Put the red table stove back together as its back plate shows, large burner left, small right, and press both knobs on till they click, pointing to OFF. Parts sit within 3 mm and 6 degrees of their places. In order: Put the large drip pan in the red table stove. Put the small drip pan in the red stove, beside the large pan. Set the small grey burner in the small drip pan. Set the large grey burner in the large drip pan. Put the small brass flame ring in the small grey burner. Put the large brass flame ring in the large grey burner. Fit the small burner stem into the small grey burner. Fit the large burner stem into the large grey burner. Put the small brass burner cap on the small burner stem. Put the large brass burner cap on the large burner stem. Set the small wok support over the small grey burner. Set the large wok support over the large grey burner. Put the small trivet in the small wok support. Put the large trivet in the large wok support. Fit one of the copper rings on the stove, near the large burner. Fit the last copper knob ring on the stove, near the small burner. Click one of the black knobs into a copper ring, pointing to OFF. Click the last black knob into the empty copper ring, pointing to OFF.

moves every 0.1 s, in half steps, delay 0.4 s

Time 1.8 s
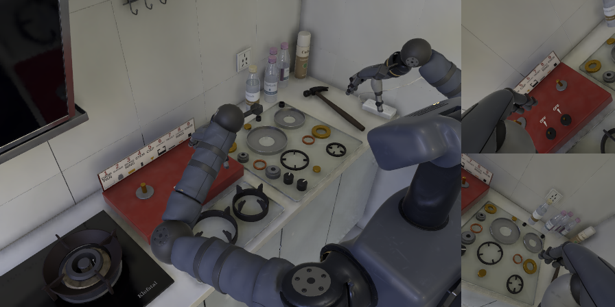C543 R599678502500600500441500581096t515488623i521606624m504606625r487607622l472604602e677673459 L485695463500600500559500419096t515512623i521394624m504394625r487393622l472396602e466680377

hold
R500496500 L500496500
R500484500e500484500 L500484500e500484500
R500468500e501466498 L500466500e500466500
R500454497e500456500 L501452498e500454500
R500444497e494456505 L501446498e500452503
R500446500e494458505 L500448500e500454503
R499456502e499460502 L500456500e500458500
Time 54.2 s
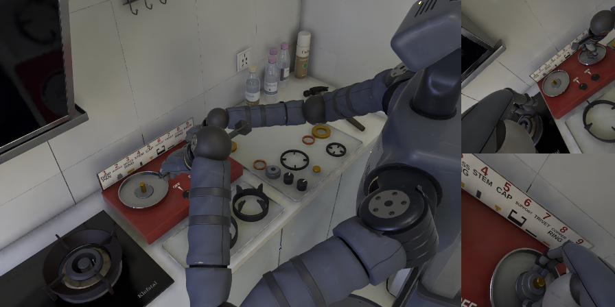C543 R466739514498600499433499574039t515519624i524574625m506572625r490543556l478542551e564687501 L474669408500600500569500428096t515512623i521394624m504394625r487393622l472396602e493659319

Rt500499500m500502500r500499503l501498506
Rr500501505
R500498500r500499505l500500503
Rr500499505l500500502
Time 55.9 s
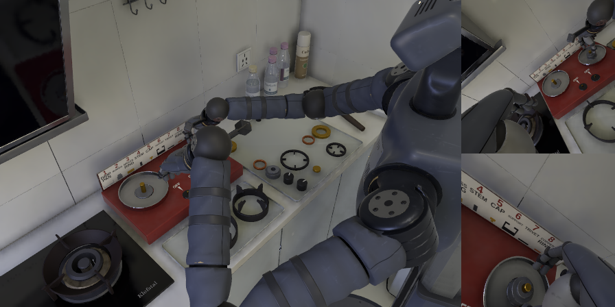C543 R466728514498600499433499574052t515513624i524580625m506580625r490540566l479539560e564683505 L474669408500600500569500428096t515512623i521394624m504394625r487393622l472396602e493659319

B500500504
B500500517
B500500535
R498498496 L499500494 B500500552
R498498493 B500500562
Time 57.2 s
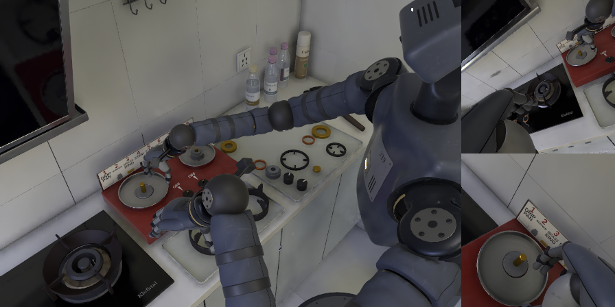C543 R437727470499600498414500551052t515513624i524580625m506580625r490540566l479539560e536683490 L476669371499600500587501450096t515512623i521394624m504394625r487393622l472396602e518659292

R502500501
hold
hold
hold
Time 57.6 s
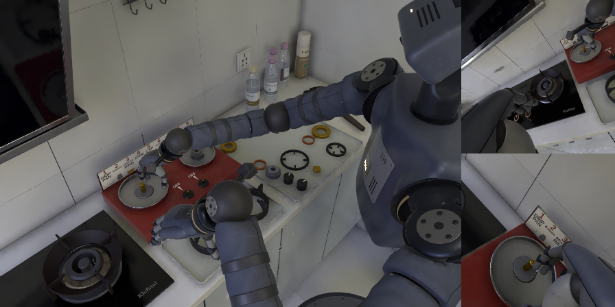C543 R436727467499600498413500550052t515513624i524580625m506580625r490540566l479539560e533683488 L477669368500600500588500452096t515512623i521394624m504394625r487393622l472396602e522659289

hold
R513488510500506500500t500495500i500505500m500505500
R531478518500512500500t500494500i500507500m500507500
R553484532500522500500
R573500542500530500500t500497500
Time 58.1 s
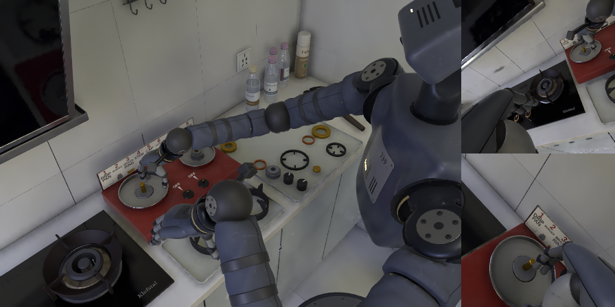C543 R436727467499600498413500550052t515513624i524580625m506580625r490540566l479539560e533683488 L477669368500600500588500452096t515512623i521394624m504394625r487393622l472396602e521659289

R587512548501534498500
R591516548501536498500
R594518545501536498500e561516538
R595518543500534497500
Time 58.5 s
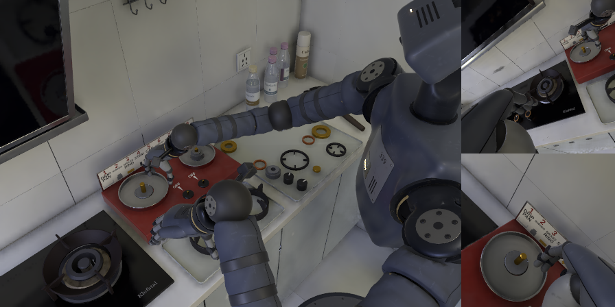C543 R442724471498600498418499557063t515508624i524586625m506586625r490540566l479539560e537684492 L477669368500600500588500452096t515512623i521394624m504394625r487393622l472396602e521659289

R599518541500532497500
R600518540498532499500
R600518537501532498500
R598518536501532498500e566500529
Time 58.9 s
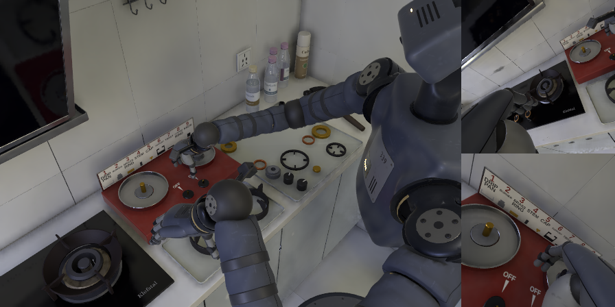C543 R461727481498600499435499576065t515507624i524587625m506587625r490540566l479539560e550689501 L477669369500600500588500452096t515512623i521394624m504394625r487393622l472396602e521659289

R599520534500532497500
R600520533500530497500
R600522530500528497500
R601522528501528498500
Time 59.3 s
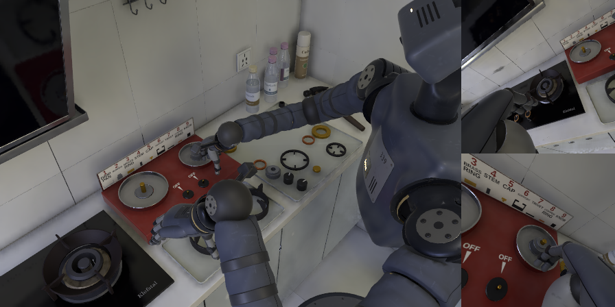C543 R482730490498600499455500589065t515507624i524587625m506587625r490540566l479539560e565691508 L477669369500600500588500452096t515512623i521394624m504394625r487393622l472396602e521659289

R600526527501528498500e572482521
R598528526501526498500e570478520
R592532524500524497500e566478515
R583536520500522497500e560482510
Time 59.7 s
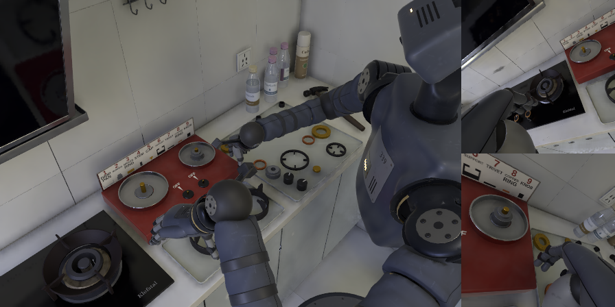C543 R504735497499600500476500597065t515507624i524587625m506587625r490540566l479539560e580690513 L477669369500600500588500452096t515512623i521394624m504394625r487393622l472396602e521659289

R558536513500514500500e542488504
R532532507500508500500e524498498
R515520504e510502497
Re501502498
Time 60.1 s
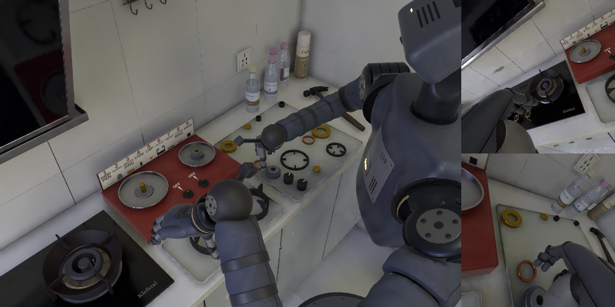C543 R525741503499600500496500600065t515507624i524587625m506587625r490540566l479539560e596686518 L477669369500600500588500452096t515512623i521394624m504394625r487393622l472396602e521659289

hold
hold
R500508497
R501516496500502500500
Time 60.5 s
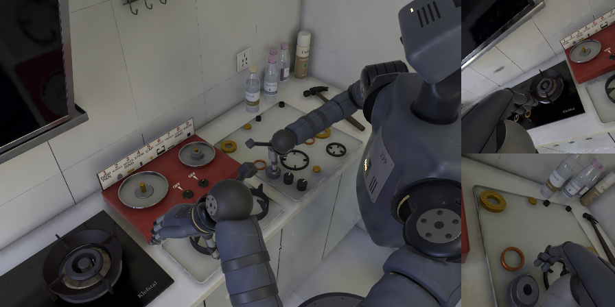C543 R533747505499600500503500600065t515507624i524587625m506587625r490540566l479539560e602685518 L477669368499600500588500452096t515512623i521394624m504394625r487393622l472396602e521659289

R501524496
R500528497
R500526500
R500520500
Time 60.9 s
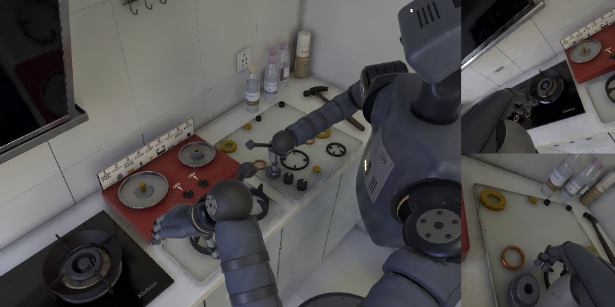C543 R533748504500600500503500600065t515507624i524587625m506587625r490540566l479539560e602685518 L477669369499600500588500452096t515512623i521394624m504394625r487393622l472396602e521659289

hold
R500504500
hold
hold
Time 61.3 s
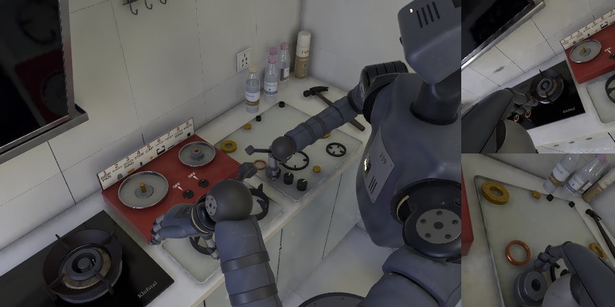C543 R533754504500600500504500600065t515507624i524587625m506587625r490540566l479539560e602688516 L477669369500600500588500452096t515512623i521394624m504394625r487393622l472396602e521659289

Rt500505500i500495500m500496500
Rm500495500
Rt500505500i500495500m500495500
Rt500504500i500495500m500495500
Rt500504500i500495500m500495500
Rt500504500i500495500m500495500
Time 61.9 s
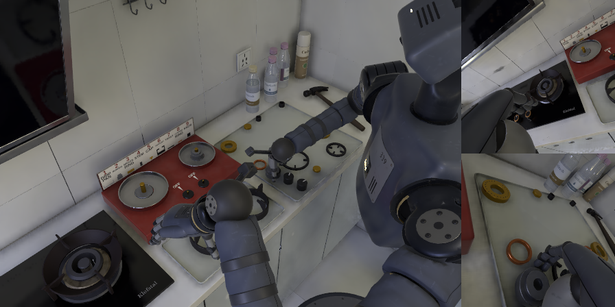C543 R533755504500600500504500600064t515508624i524586625m506587625r490540566l479539560e602688515 L477669369500600500588500452096t515512623i521394624m504394625r487393622l472396602e521659289

Rt500499500i499500500m500495500
Rt500504500i500498500m500499500
Rt501512499i499495500m500496499r500501498l500500498
Rt501521497i499491499m500493498r500500497
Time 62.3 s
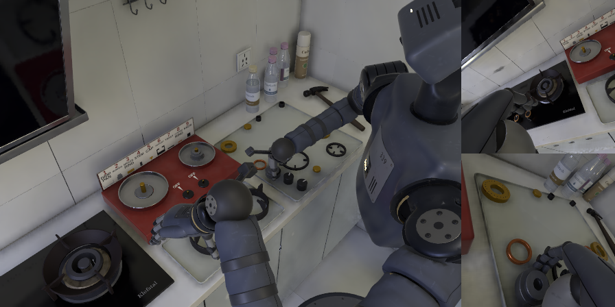C543 R533755504500600500504500600052t515513624i524580625m506580625r490540566l479539560e602688515 L477669369500600500588500452096t515512623i521394624m504394625r487393622l472396602e521659289

R500496500t501521497i499490499m500491498l501500497
R500486500t501521496i499488498m500489497r500500497
R496470499500498500500r500500497l501500498
R482450494500494500500t502521496r500500497l500500498
R463434490500486500500r500500497l500500498e471486516
R439434482500478500500e453492512
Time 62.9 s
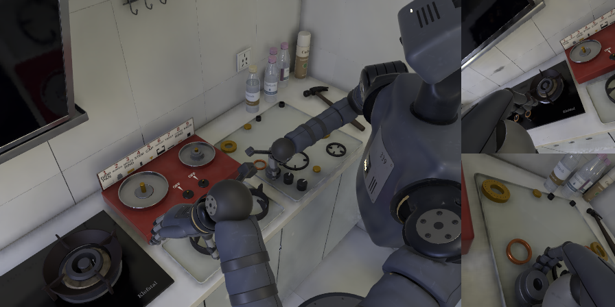C543 R533754504500600500504500600048t515515624i523579626m506578625r490540564l479540558e602688515 L477669368500600500588500452096t515512623i521394624m504394625r487393622l472396602e521659289

R420442477500470500500r500501497l500501498
R408454473500466500500
R403464473500464500500
R402474471500464500500r500501498l500501498
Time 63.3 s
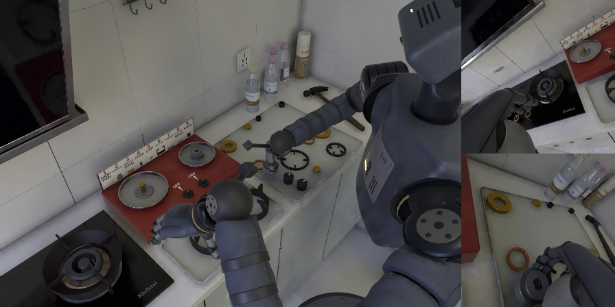C543 R530745503499600500499500600048t515515624i524578625m507578625r490540561l479540555e599686517 L477669369499600500588500452096t515512623i521394624m504394625r487393622l472396602e521659289

R402480471499464502500
R403484473499464502500e435502486
R403486473499464502500r499501499e434498485
R402486471500464500500
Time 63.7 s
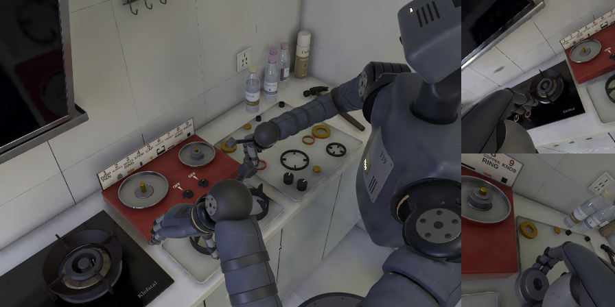C543 R511735497500600500475500597048t515515624i524578625m507578625r490541558l479541553e586688516 L477669369500600500588500452096t515512623i521394624m504394625r487393622l472396602e521659289

R402486471500464500500
R402488471499462502500
R402488471499462502500
R403486473500464503500
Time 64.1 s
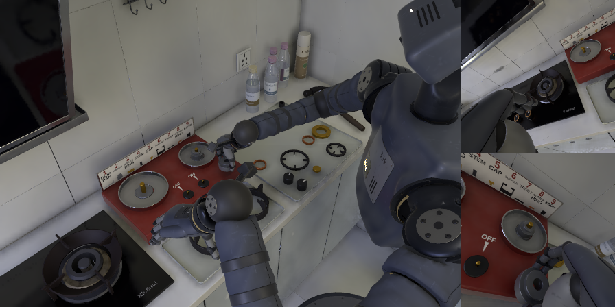C543 R490731491500600500450500587048t515515624i524578625m507578625r490542556l478541551e571689513 L477669369499600500588500452096t515512623i521394624m504394625r487393622l472396602e521659289

R403486473499464502500
R403488473499464502500e436478472
R402488471499464502500e436474469
R402488471499464502500e434472461
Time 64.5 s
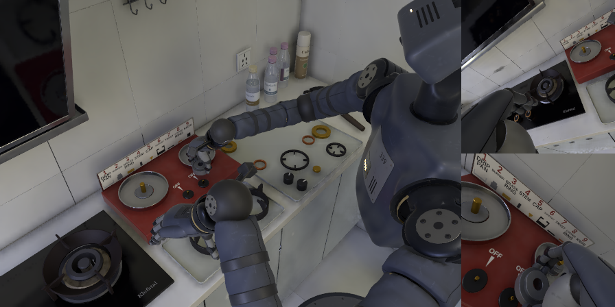C543 R468728485501600500428501570048t515515624i524578625m507578625r490542556l478542551e557688507 L477669368499600500588500452096t515512623i521394624m504394625r487393622l472396602e521659289

R402488471499464502500
R406494472499466502500
R416502475499470502500
R445518484500480503500
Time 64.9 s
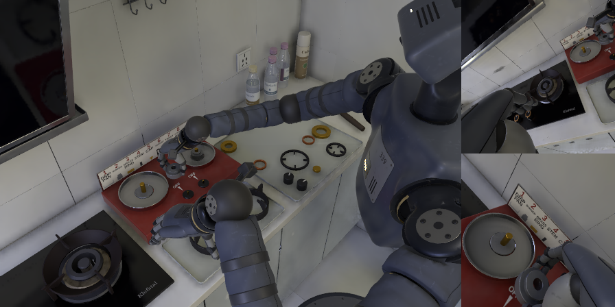C543 R447726479501600500412501548048t515515624i524578625m507578625r490542556l478542551e543684500 L477669369499600500588500452096t515512623i521394624m504394625r487393622l472396602e521659289

R475530494500490503500t503521496r500501500
R496526499
R500510500
hold
